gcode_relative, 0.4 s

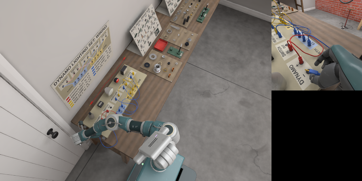R 548 -101 34, 29 -51 -81, -86 -50 1, 13, tips 15 27 124, 15 67 126, 7 44 74, -10 40 66, -21 39 59. Base. Camera 112 157 1482, 20 -41 -89, -88 -48 2

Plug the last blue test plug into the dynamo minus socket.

G91 G1 X-1.7 Y-1.5 Z-8.9 A0.1 B0.3 C0.3 S13.9
